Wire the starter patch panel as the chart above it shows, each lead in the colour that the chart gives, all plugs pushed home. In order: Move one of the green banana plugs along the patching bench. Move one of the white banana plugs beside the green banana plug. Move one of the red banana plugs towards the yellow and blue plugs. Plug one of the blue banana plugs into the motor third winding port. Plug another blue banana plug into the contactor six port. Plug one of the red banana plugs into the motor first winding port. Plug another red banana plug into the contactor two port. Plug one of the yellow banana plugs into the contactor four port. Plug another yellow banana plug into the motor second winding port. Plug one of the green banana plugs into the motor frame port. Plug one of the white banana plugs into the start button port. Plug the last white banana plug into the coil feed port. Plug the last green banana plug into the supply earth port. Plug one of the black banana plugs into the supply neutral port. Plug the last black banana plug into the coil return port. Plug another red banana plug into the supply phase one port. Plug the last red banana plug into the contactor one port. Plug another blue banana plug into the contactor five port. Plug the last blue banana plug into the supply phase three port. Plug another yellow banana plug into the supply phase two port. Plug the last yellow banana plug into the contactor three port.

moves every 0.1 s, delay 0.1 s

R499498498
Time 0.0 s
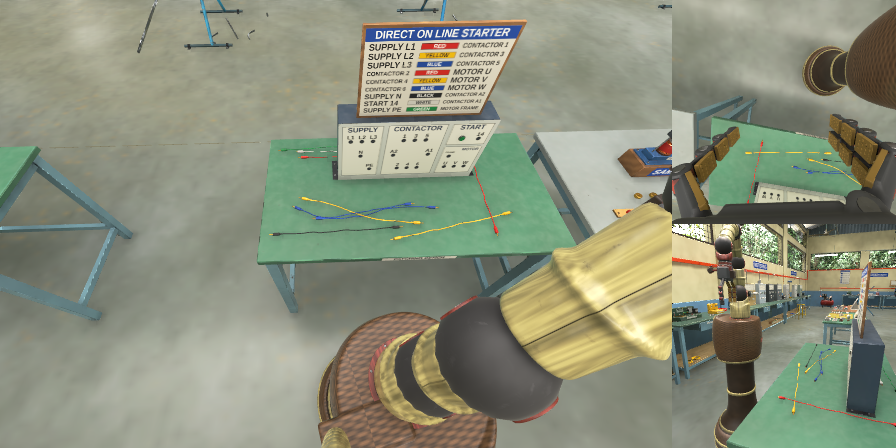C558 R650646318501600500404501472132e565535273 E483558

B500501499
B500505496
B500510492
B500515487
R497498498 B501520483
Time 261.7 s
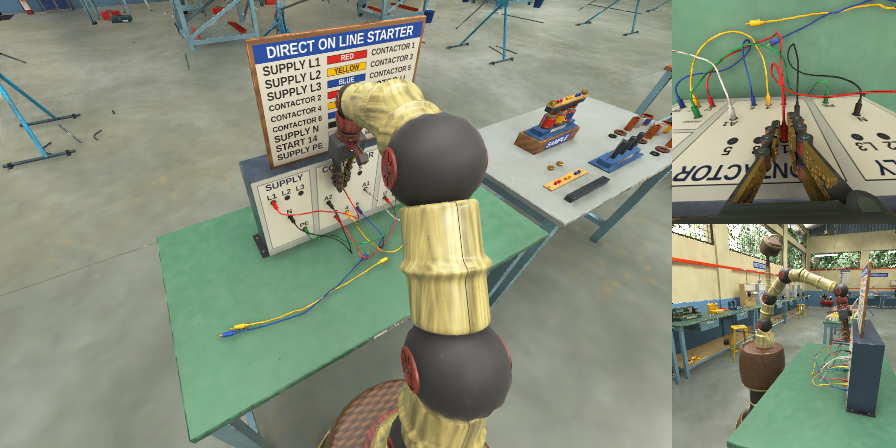C546 R501641428491598516412500452012e525548315 E475546

hold
hold
hold
hold
hold
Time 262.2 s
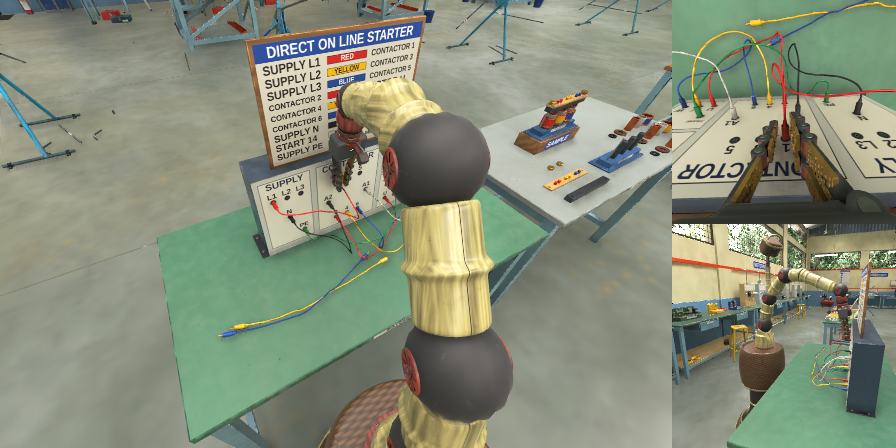C546 R502640428491598517412501452021e525548314 E475546

hold
hold
hold
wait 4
R502489493
R504480485500499500500
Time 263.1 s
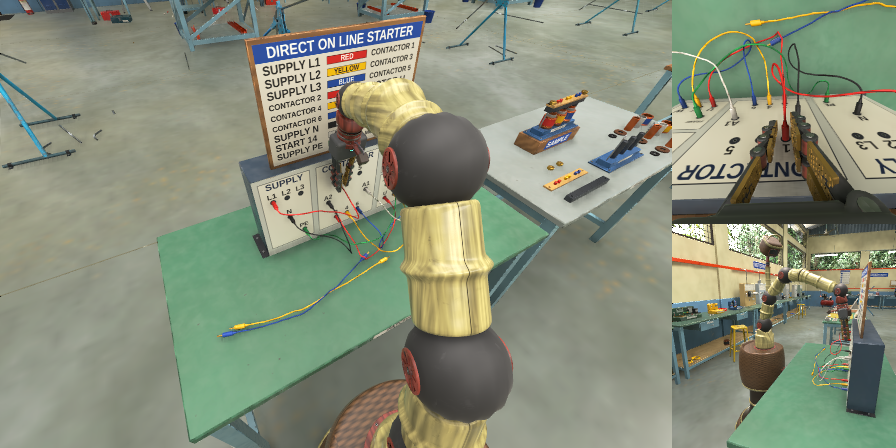C546 R502640428491598517412500452021e525547313 E475546

R500474473501495500500
R492477463500491500500
R480482454500486500500
R470489447499481500521
R463497444499478499500
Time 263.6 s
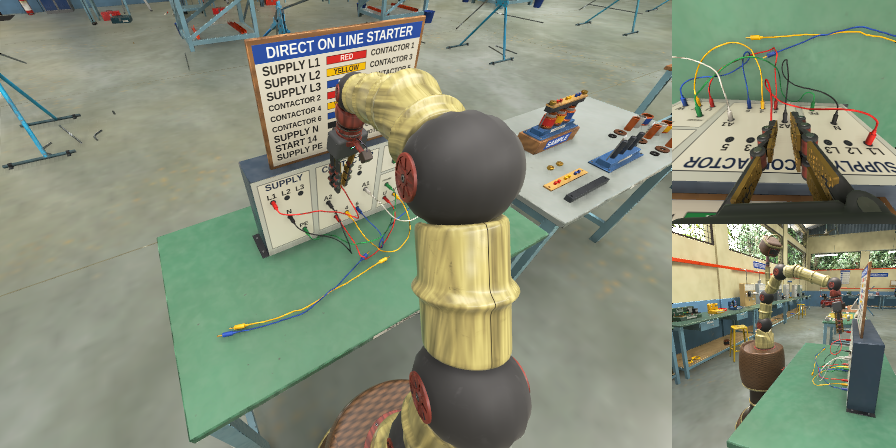C546 R497631411489598517420501440021e526540296 E475546

R460502444498478499500
R458508447498478500500
R457514450498477500500
R456520454499477500500
R454524456499477500500
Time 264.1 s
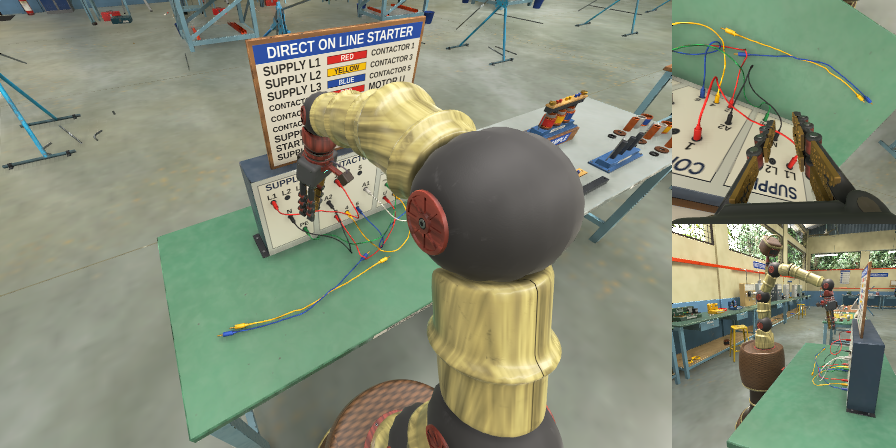C546 R476635385486598510449502414036e524537284 E475546

R454526457498478500500
R454525457498478501500
R454526457499478501500
R454526458499478501500
R455526458499478500500
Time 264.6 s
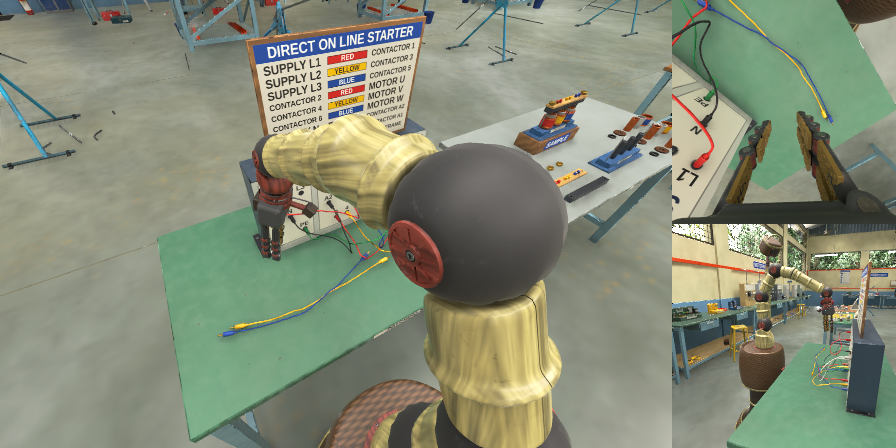C546 R453648364484599504485501401042e518538282 E475546

R455527458499479500500
R457531459499481501500
R460536461499484501500
R466542465499488501500
R470544470500492501500
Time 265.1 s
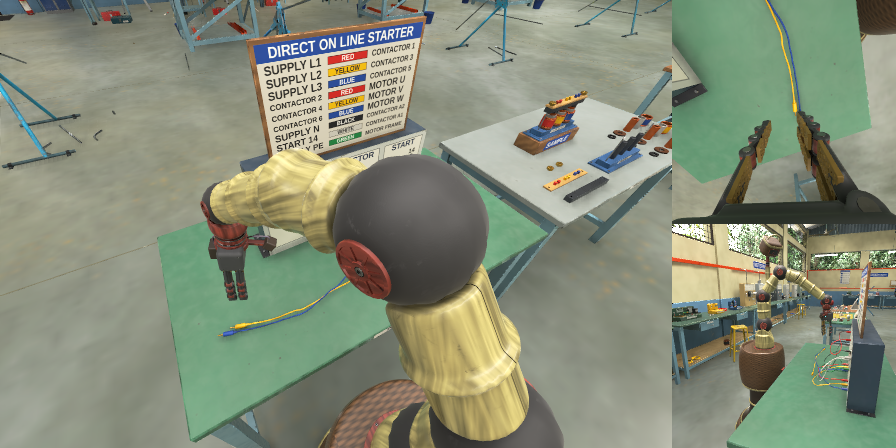C546 R431664344485599497518500402042e507543285 E475546

R479541477500496501500
R485533484
R492522490
R495514494
R498508496
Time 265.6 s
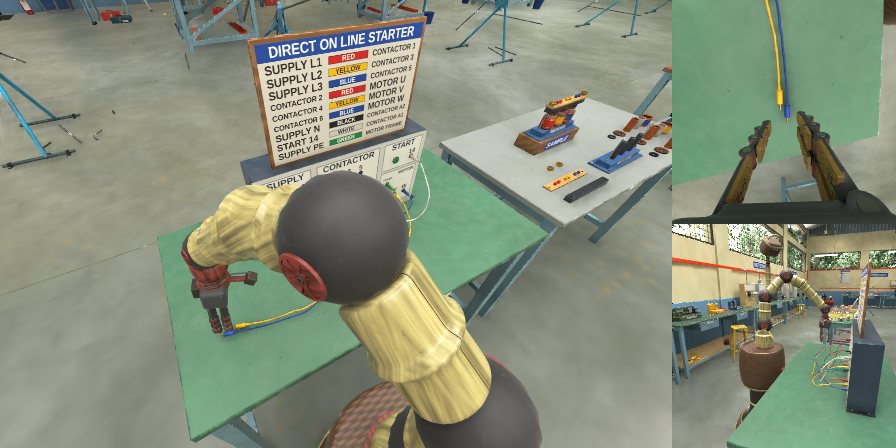C546 R422682335485599497523500403042e499548288 E475546

R499504497
R500501498
hold
hold
hold
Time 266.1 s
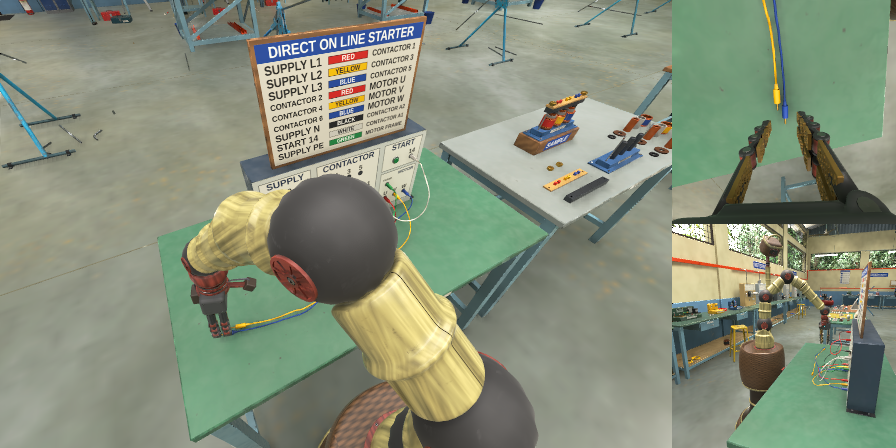C546 R421684334485599497523500403042e498548288 E475546

hold
hold
R502498500
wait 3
R500508499500500500479
R498518498
R498523497
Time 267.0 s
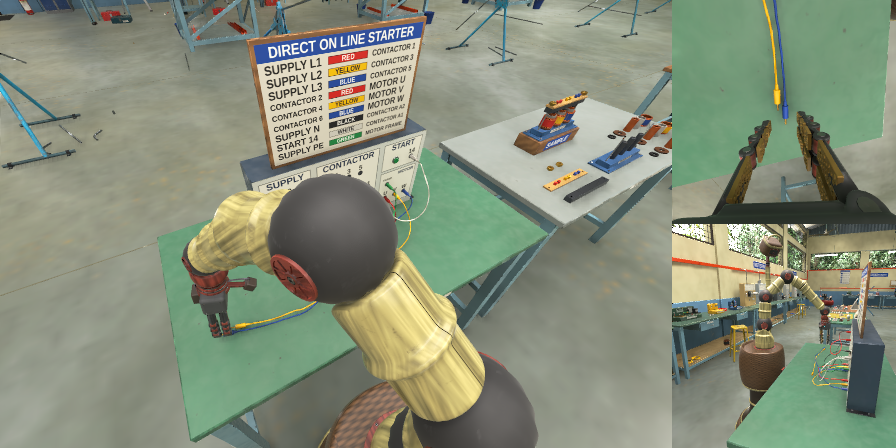C546 R421686334485599497523500403042e495550290 E475546

R498521498500501500500
R501517498
R503514499
R507507501
R511502502500500501500
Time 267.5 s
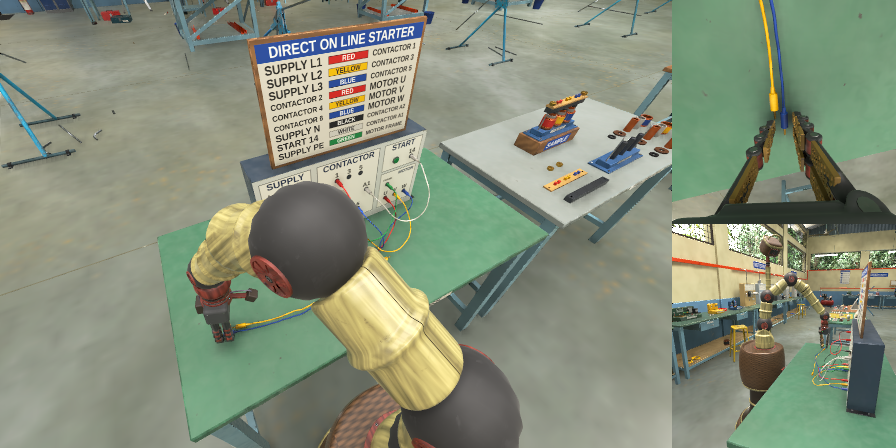C546 R420696334485599497522500402021e492553292 E475546

R513499502
R512499501
R509499501
R506499501
hold
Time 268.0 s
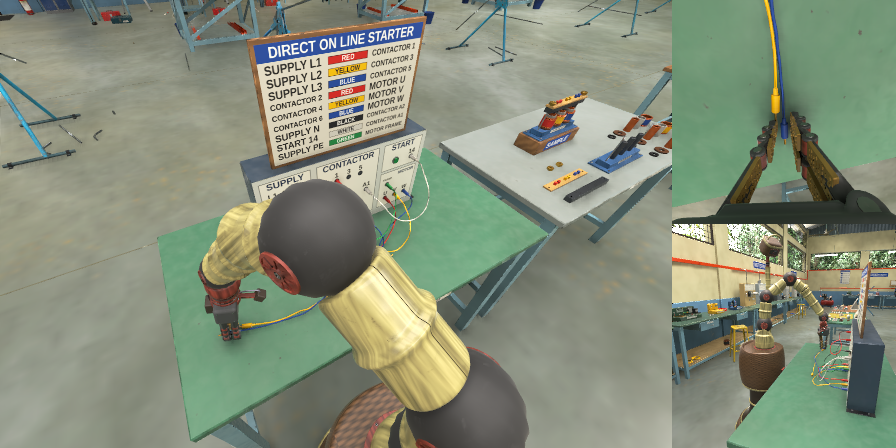C546 R425697335484599496522500402021e494553293 E475546

hold
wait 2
R502500499
R503501499501500500486
hold
hold
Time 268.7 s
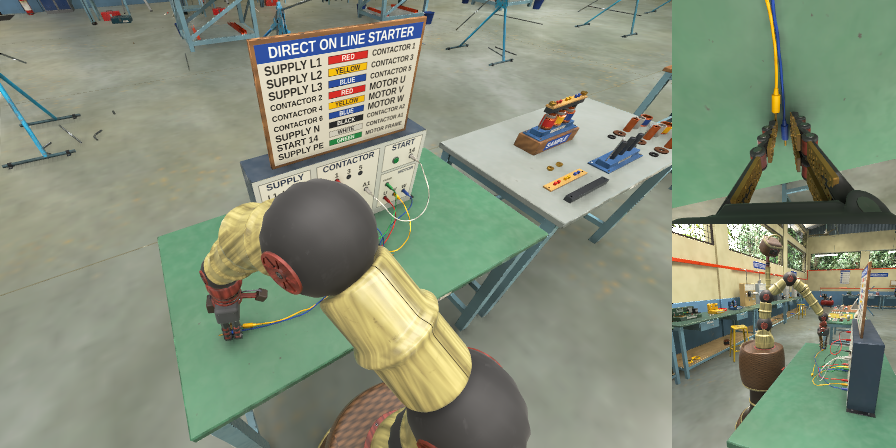C546 R425697335484599497522501402021e494552292 E475546

hold
hold
R501501501500500500500
hold
hold
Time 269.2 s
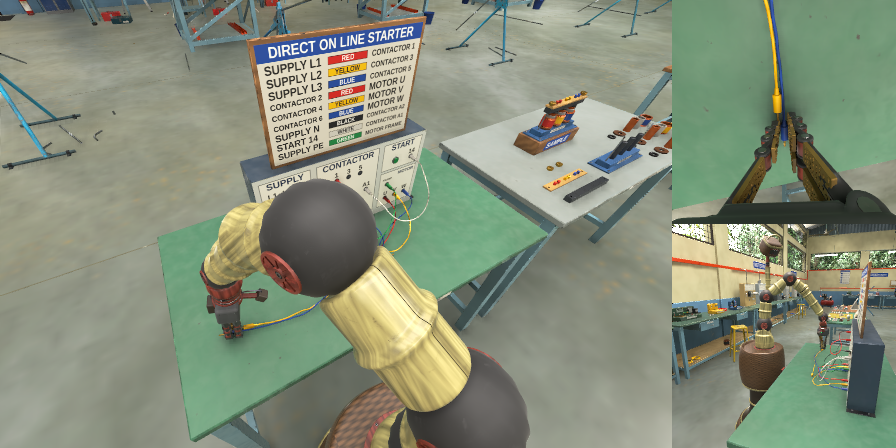C546 R425697335485599496521500402012e494553293 E475546

hold
hold
R501488500
R502473499
R505454499501502500500
R511444499500505500500
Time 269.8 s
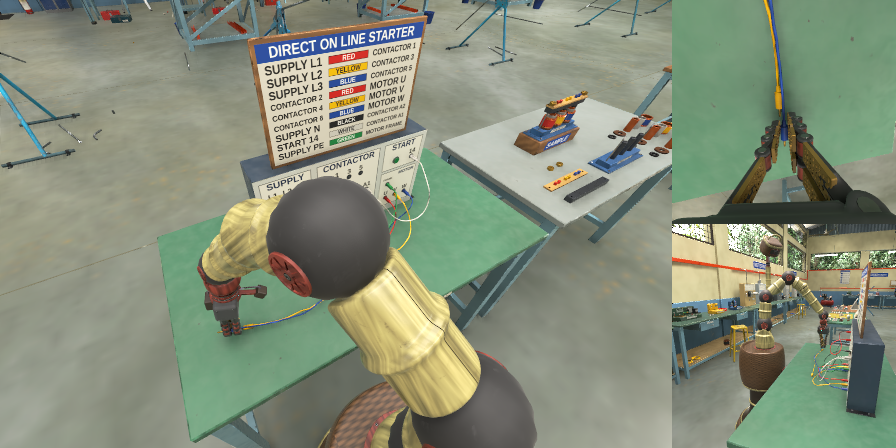C546 R427688334485599497521500402012e500548288 E475546

R515437502500507500500
R518436503499509500500
R519435504499510500500
R520435504499510499500
R521435504500510499500
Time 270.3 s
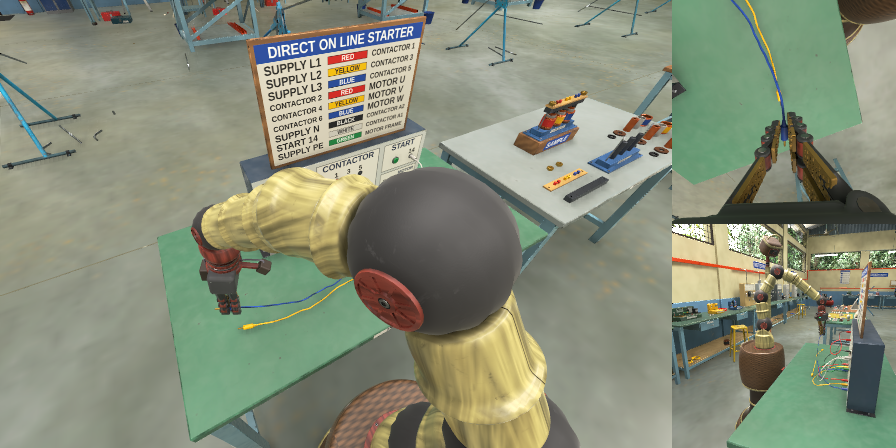C546 R434657336483599500505500400012e517538276 E475546

R521434503500510499500
R521434503500510500500
R520434503499510500500
R520435504499510500500
R520435504500510499500
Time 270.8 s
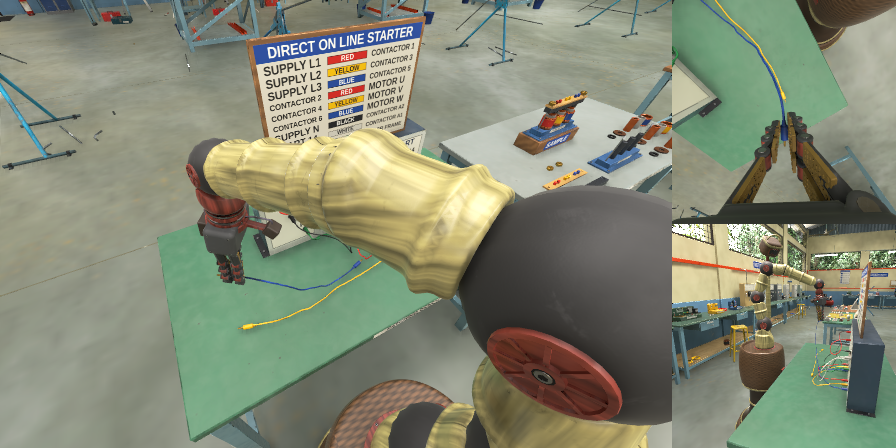C546 R444624338483598502488500401012e530534265 E475546

R522435505500510499500
R525436506500511499500
R530440510499511500500
R536444514500511500500
R542451519500512500500
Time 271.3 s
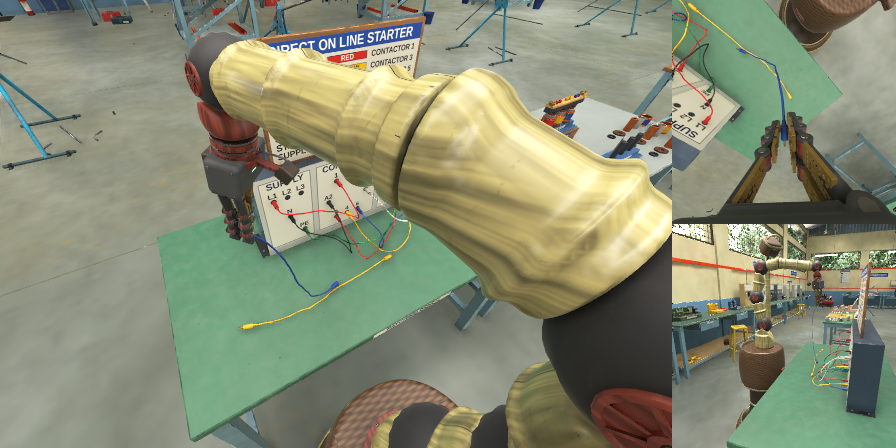C546 R457594342483598505470500405012e537532258 E475546

R547457523500512500500
R551467528500512500500
R555474531500511499500
R557483533500511499500
R557489535501511499500
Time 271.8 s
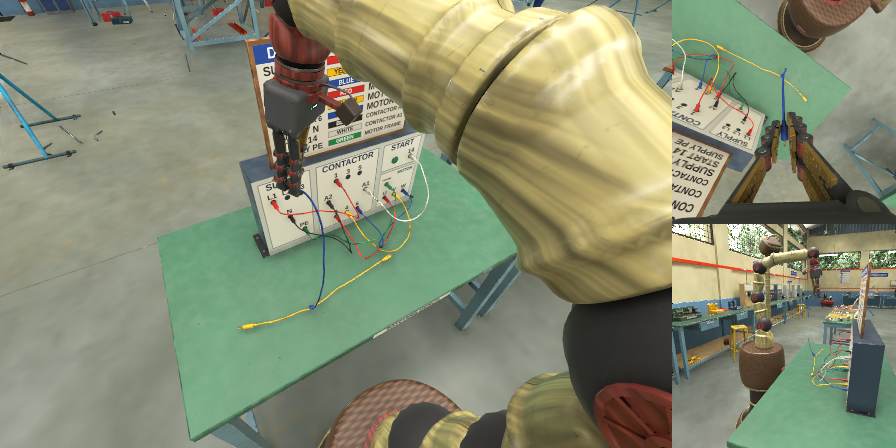C546 R483579356484598508452499412012e536531256 E475546

R557497536501511499500
R557503536501511499500
R555512537501511499500
R552520538501512499500
R548529537501512499500
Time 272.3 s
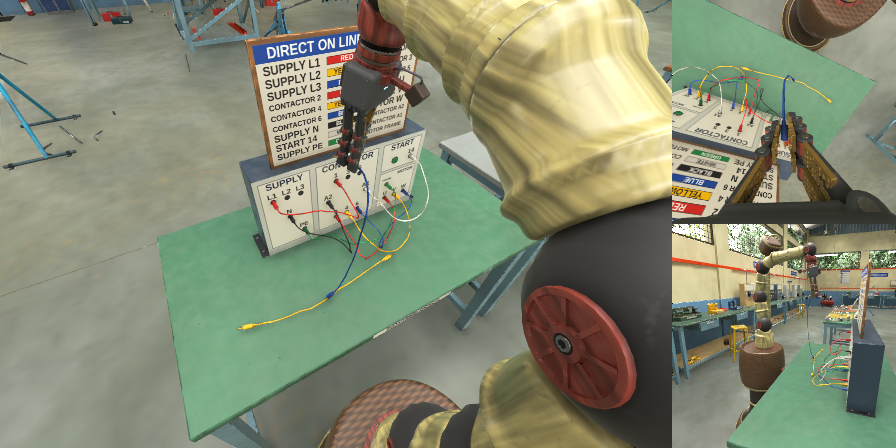C546 R510583374485598511436499423012e533531264 E475546

R544535535501511499500
R540541533501511499500
R537545533501511499500
R533546535501511499500
R528547537501510499500
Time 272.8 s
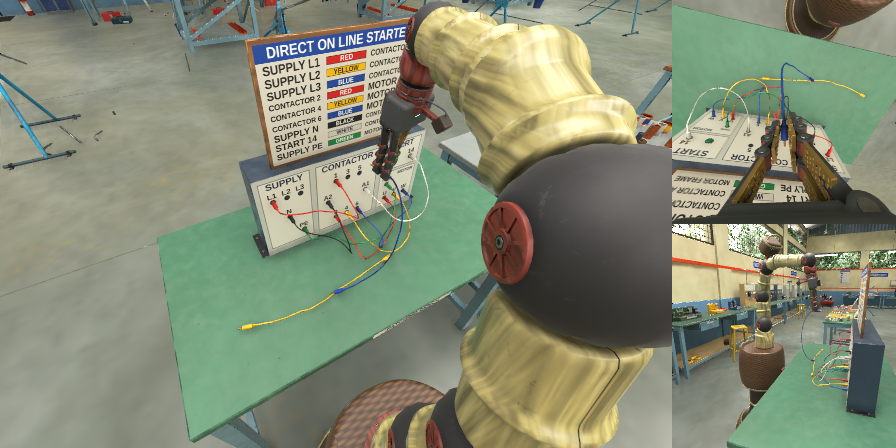C546 R529603391488598514423499436012e534533277 E475546

R520547541501510499500
R511546544501511499500
R498544547501510500500
R488542547502508500500
R483541545502505500500
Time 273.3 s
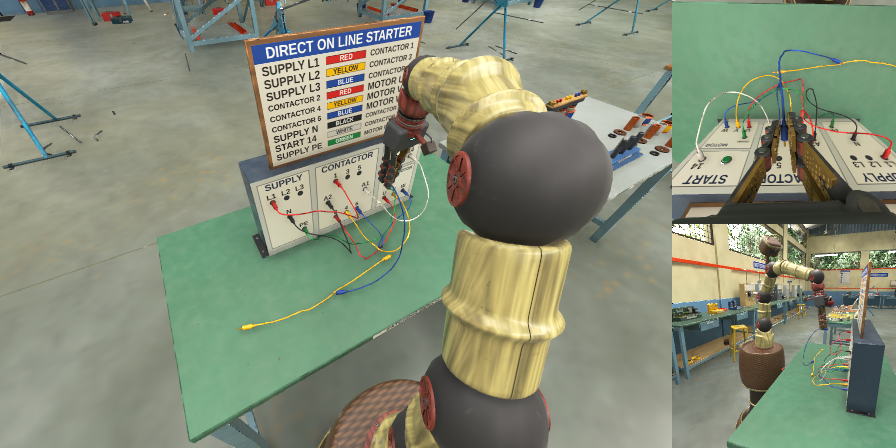C546 R532627413491598515413499450012e535540299 E475546

R482538541502503500500
R483531534
R486521527
R489510518501500500500
R492504512
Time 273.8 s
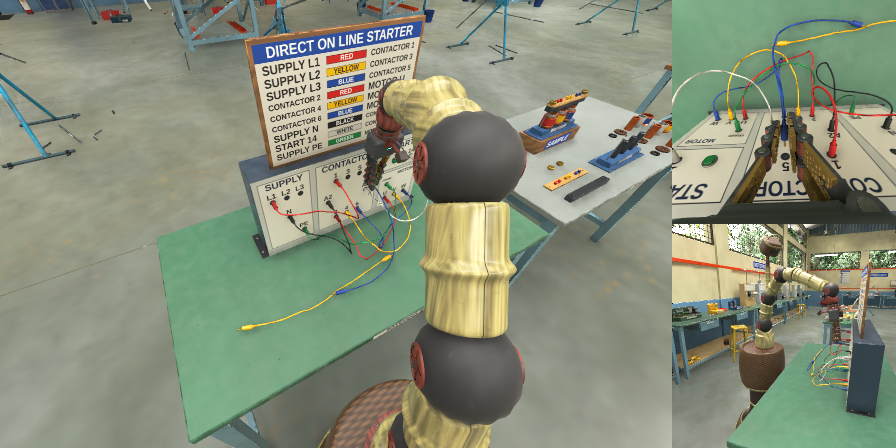C546 R525641429491598516412500452012e533548315 E475546

R495500507
R497500504
hold
hold
R499498499
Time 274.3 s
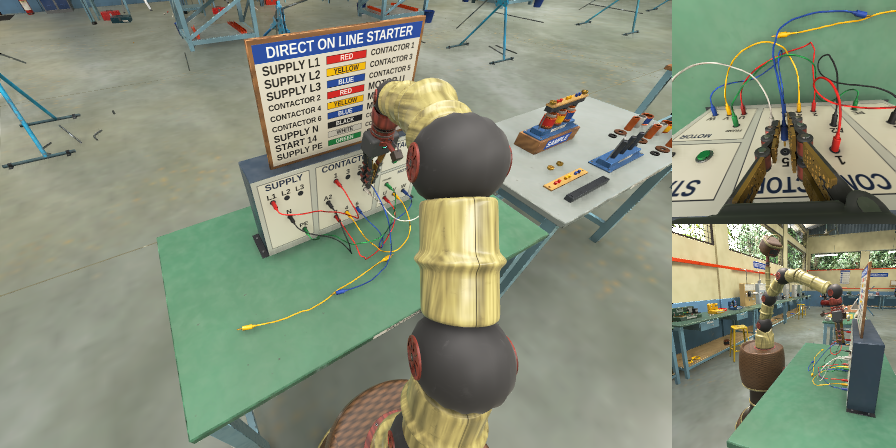C546 R524641432491598517412500452012e533550318 E475546

hold
hold
hold
hold
R498498497
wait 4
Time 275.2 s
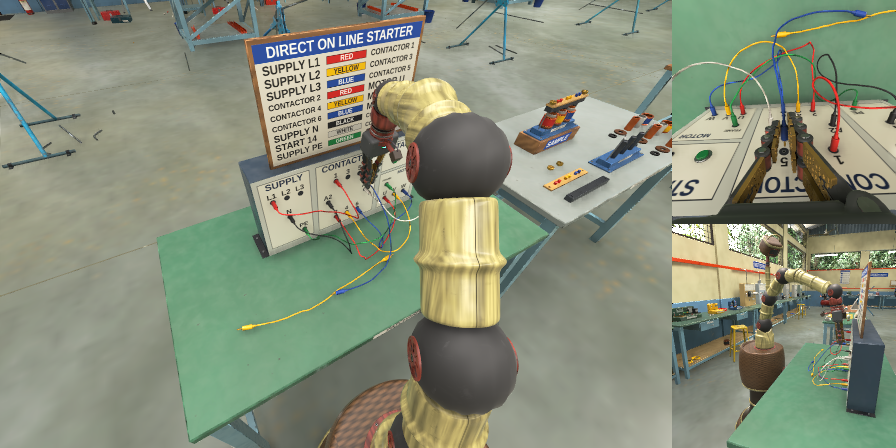C546 R524641432491598517412500452012e532549317 E475546

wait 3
R500498500
R500497501500498500500
R500497503
R499498503
R498498503
R497498503
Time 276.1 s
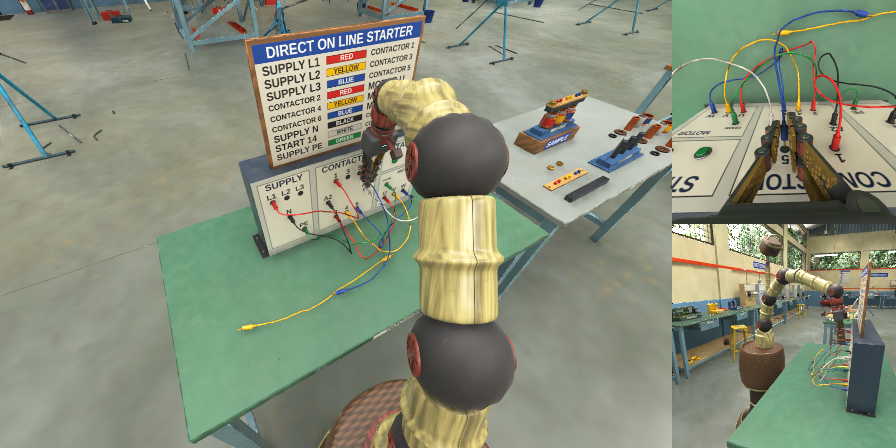C546 R524641434491598516413500451012e532551319 E475546

R496497503
R496498503
R497497504
R497497504
R496497504
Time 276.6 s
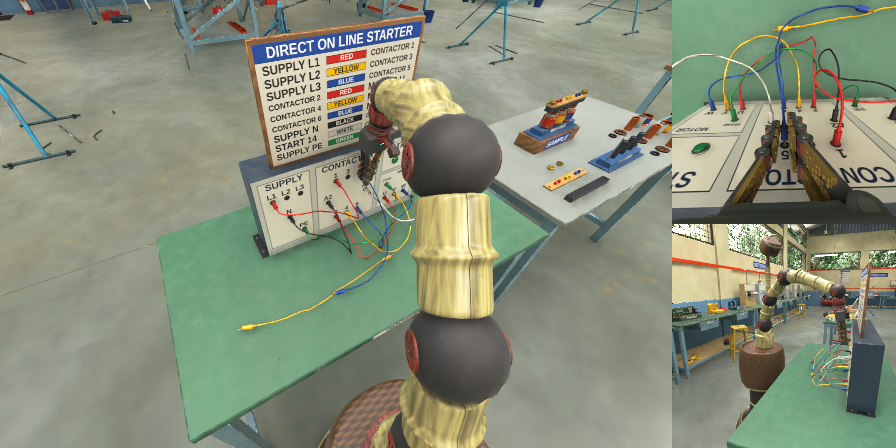C546 R522641436491598516413500451012e532552322 E475546

R496497505
R496496505
R496496505
R496496506
R495496507
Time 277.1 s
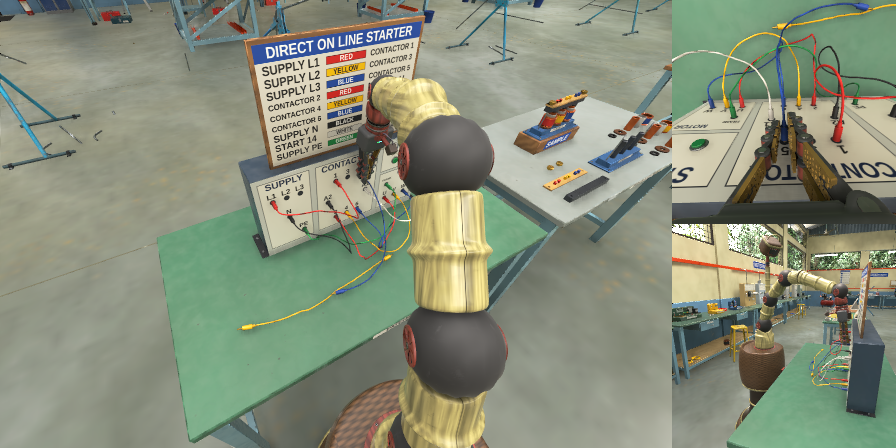C546 R521641438492599515413500451012e531554325 E475546

R495496507
R499498499500500500500
R500497499502500501500
hold
hold
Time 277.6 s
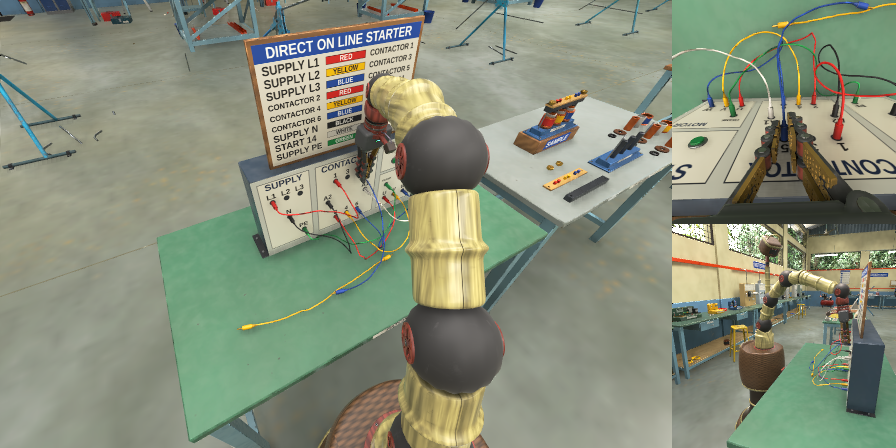C546 R521641439491598515413500450012e531553324 E475546

R499497499
R499497499501500500500
R499497499501500500514
R499496499502500500509
hold
R500496498
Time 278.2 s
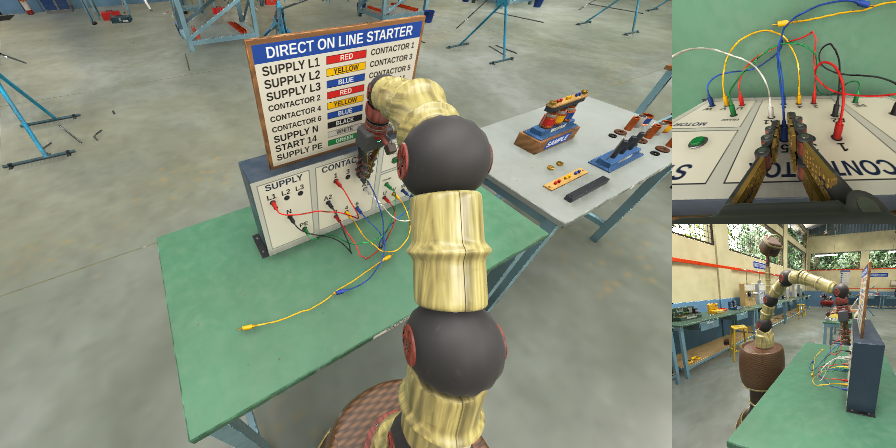C546 R521641438491598516413501451012e531553323 E475546

hold
hold
hold
hold
R502489492
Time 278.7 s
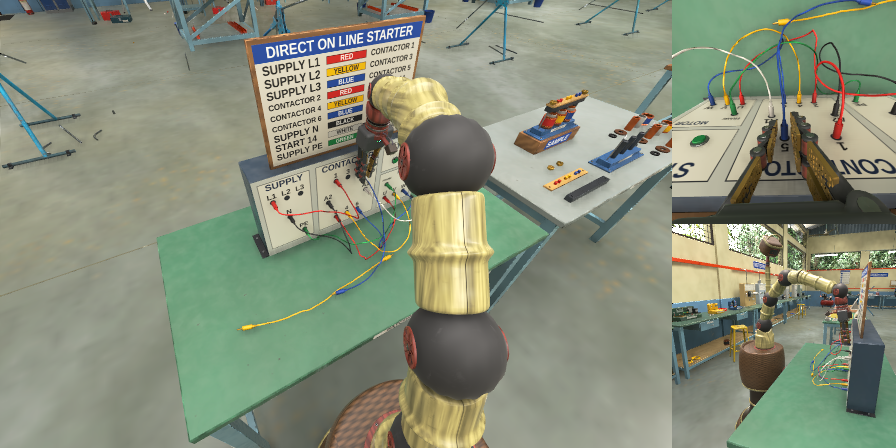C546 R521640438491598517413501451021e531553323 E475546

R505481485500498500500
R507477473500493500500
R507482462499487500500
R506492450499478500500
R505501441499470500500
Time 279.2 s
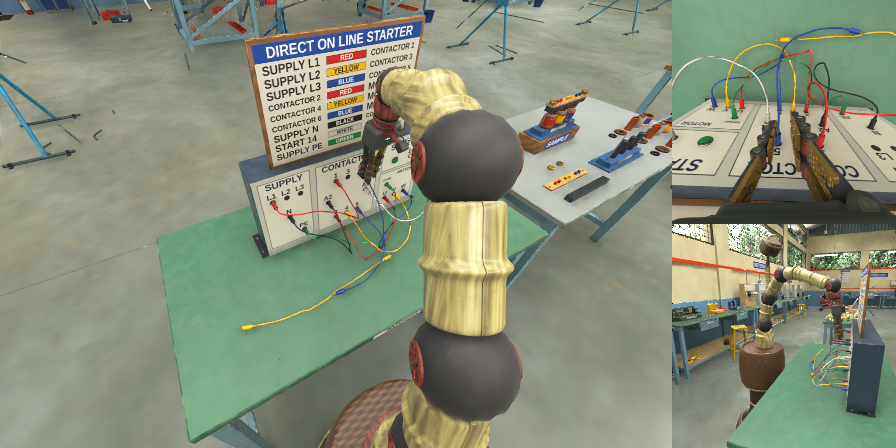C546 R524633424488598515423501436021e533545310 E475546

R504508435499466500500
R502511434499464499506
R497518436499463499500
R493525439498462499500
R488533444498463499500
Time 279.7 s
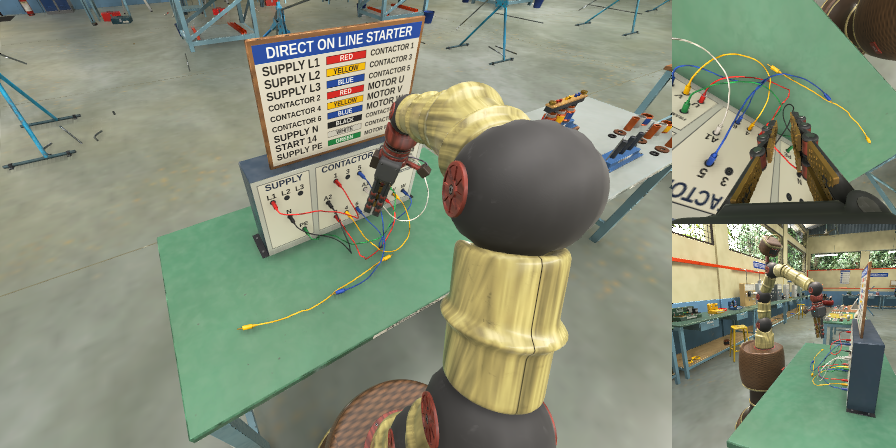C546 R524641393484598506475501403026e534539290 E475546

R485539449498464499500
R483546456499467499500
R483550463499472500500
R484553474499479500500
R487553483499486500500
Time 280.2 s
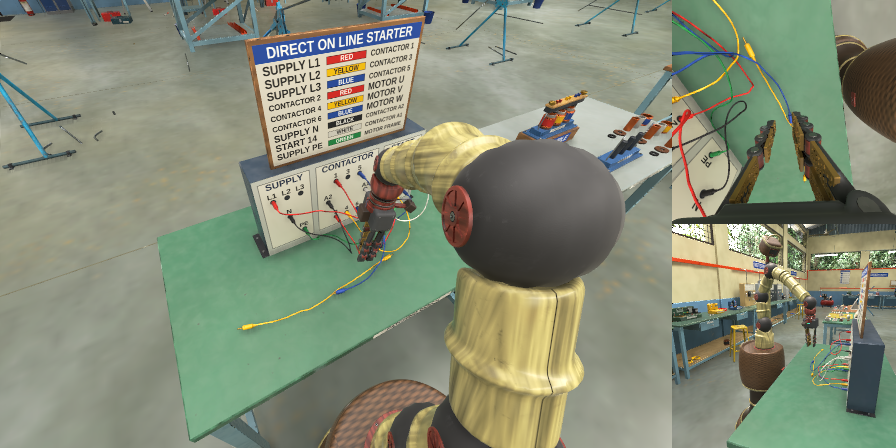C546 R516665373485599496527500404027e532540288 E475546

R491546491500492500500
R495534496
R497522498
R498514499
R499507500
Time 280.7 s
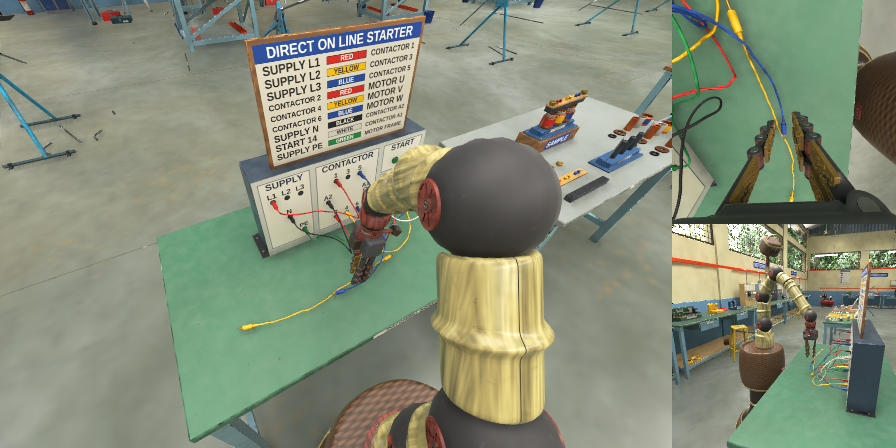C546 R512682371485599494534499406027e530545296 E475546

R500504500
hold
R500500499
hold
hold
R506508501500494500494
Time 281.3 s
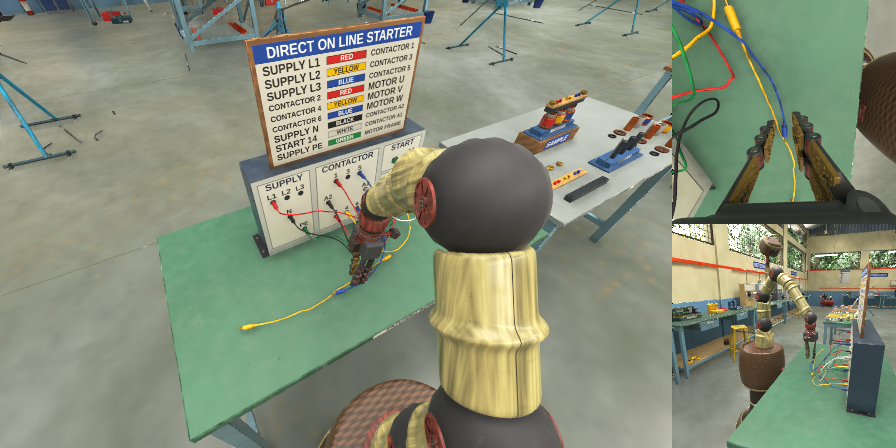C546 R512684371485599494534500406027e530545297 E475546

R511517504500489500500
R512523504500488500500
R509520504501491500504
R505517501501495500500
R501514499
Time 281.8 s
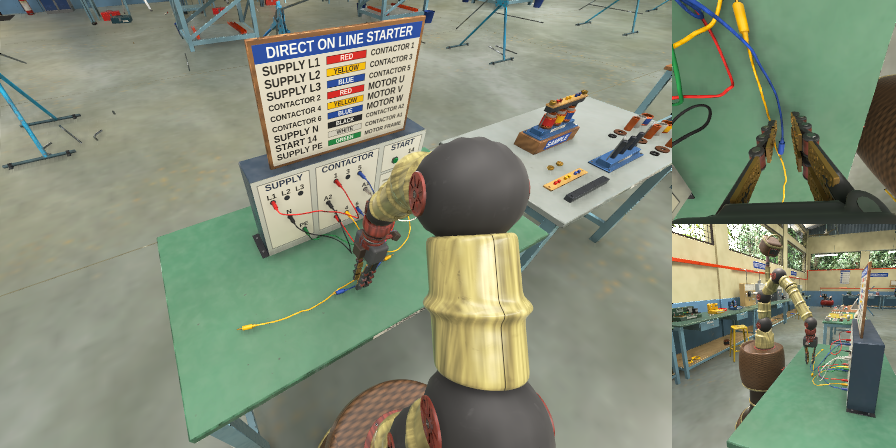C546 R516694373486599492548500412021e531550305 E475546

R495509496500502500500
R489503495501504500500
R486499494501505500500
R485499493500506500500
R485499493500506500500
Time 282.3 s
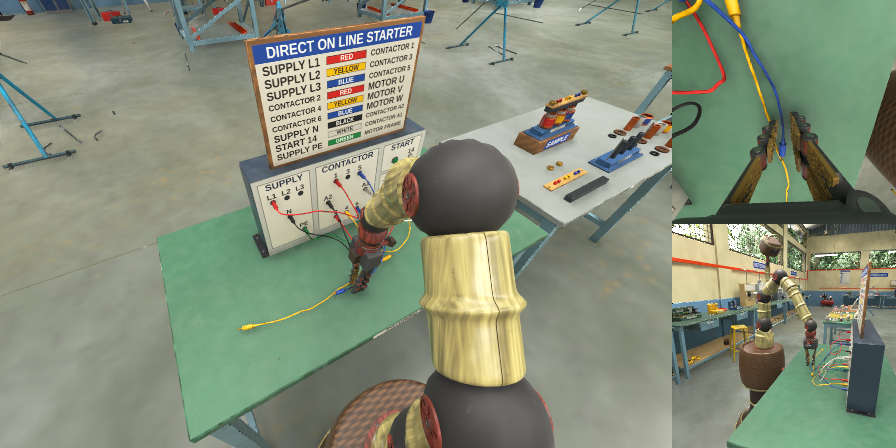C546 R511697371486599493543500410021e529550305 E475546

R485499494500506500500
R487499494500506500500
R489499495500505501500
R492499495500503501500
R494499497500502501500
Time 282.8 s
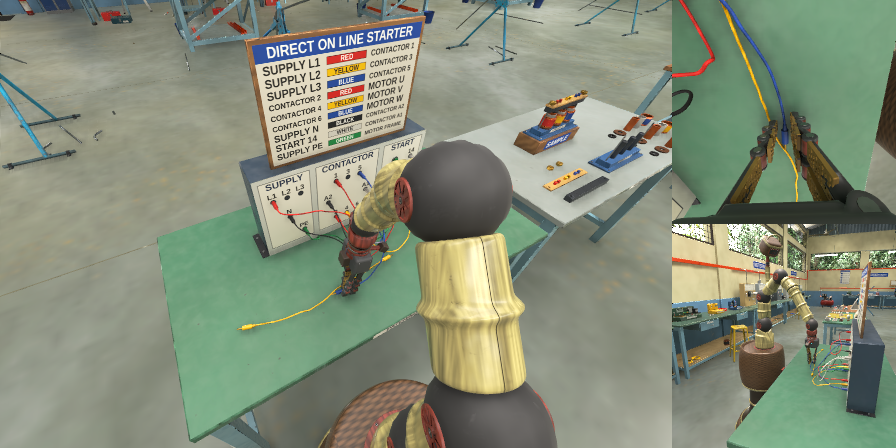C546 R505697369486599495535500406021e527550304 E475546

R497499498
hold
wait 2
R501501499
R501502499500500500486
hold
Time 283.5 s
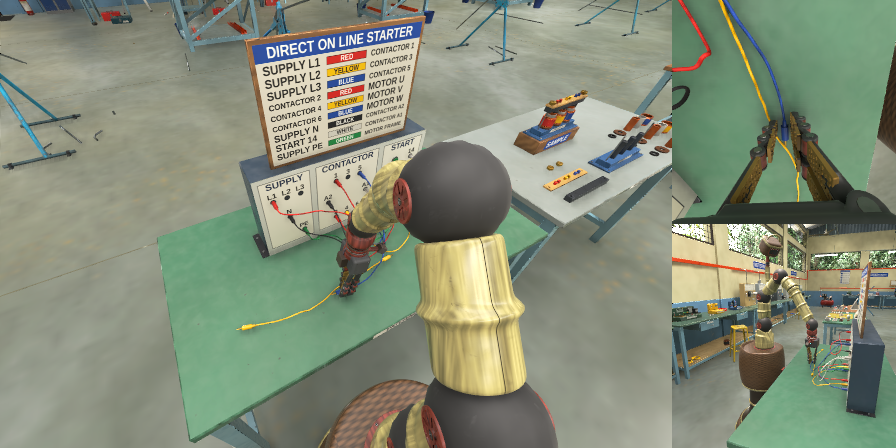C546 R504697369485599495534500406021e526550304 E475546

hold
hold
hold
hold
hold
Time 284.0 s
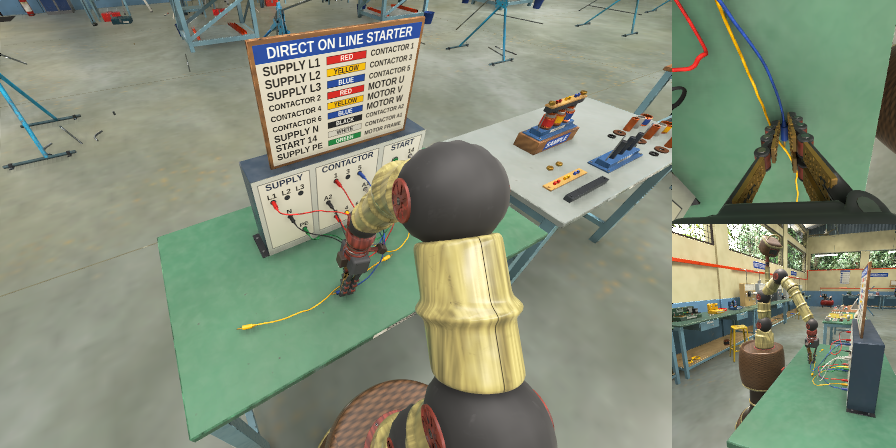C546 R504697369486599494533499406012e526550304 E475546

hold
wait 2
R500489500501501500500
R500474500501502500500
R498456500501508501500
R496445499500515501500
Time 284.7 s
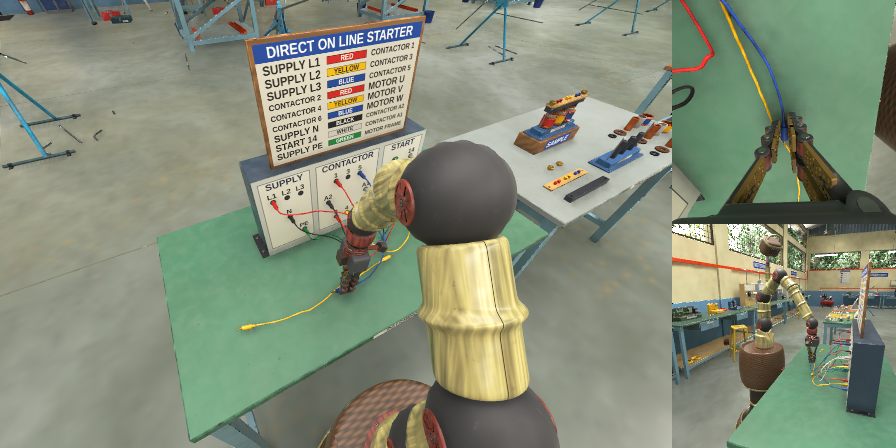C546 R504691368485599495531500405012e528546296 E475546

R492438502500524501500
R488436504499531500500
R487436506499535500500
R486436507499536501500
R486437509500537501500
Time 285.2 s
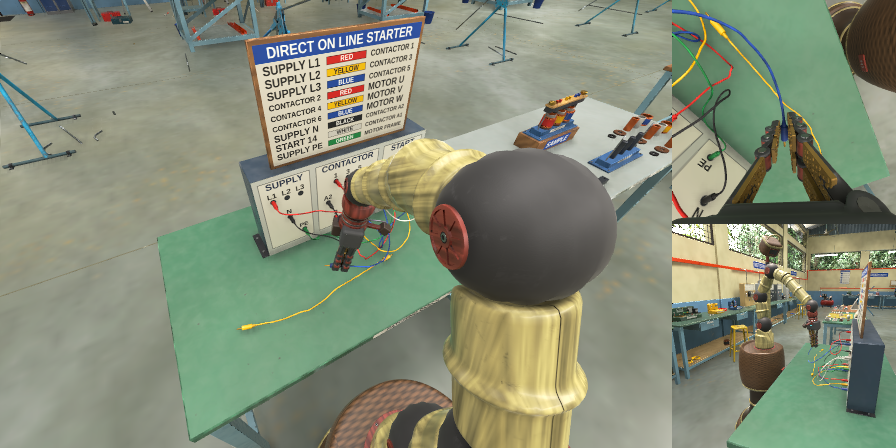C546 R499660370484599504483501401012e530537278 E475546

R485439511500538501500
R483444518500538501500
R481452526500537501500
R478469540500534501500
R475487550501530500500
